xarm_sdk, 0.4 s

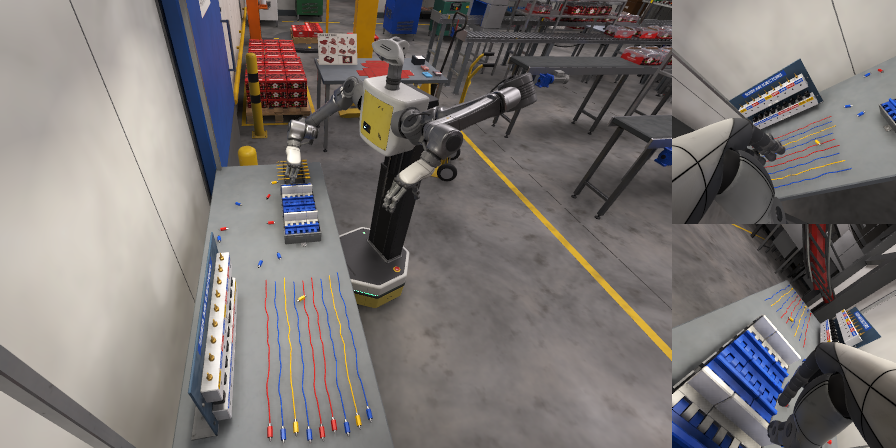R 530 -66 148, 27 -3 -96, 35 93 7, 9, tips 16 33 134, 17 69 135, 7 47 80, -11 43 71. L 405 540 403, 0 0 -100, -100 0 0, 104, tips 9 10 133, 25 -112 135, 6 -113 135, -11 -113 131. Base. Camera 1055 1142 1066, -41 -61 -68, -86 51 5
right.set_servo_cartesian([529.7, -66.2, 148.4, 175.8, 14.9, 158.4])
right.set_gripper_position(73)
right.move_thumb(15.7, 32.8, 133.9)
right.move_index(16.6, 69.3, 135.2)
right.move_middle(7.0, 46.6, 79.5)
right.move_ring(-10.5, 43.2, 71.4)
left.set_servo_cartesian([404.6, 539.6, 403.1, -179.9, -0.2, -90.0])
left.set_gripper_position(850)
left.move_thumb(8.8, 10.0, 133.1)
left.move_index(24.9, -112.4, 134.8)
left.move_middle(6.5, -112.6, 135.3)
left.move_ring(-11.3, -113.2, 131.3)
base.move(0.0, 0.0, 0.0)

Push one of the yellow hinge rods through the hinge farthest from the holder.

right.set_servo_cartesian([531.0, -67.7, 147.4, 175.8, 14.9, 158.4])
right.set_gripper_position(74)
right.move_thumb(15.9, 32.6, 134.0)
right.move_index(16.5, 68.8, 135.1)
right.move_middle(6.9, 46.9, 79.3)
right.move_ring(-10.5, 43.2, 71.5)
left.set_servo_cartesian([406.4, 537.7, 403.3, -179.9, -0.1, -90.0])
base.move(-24.1, 13.0, -2.1)
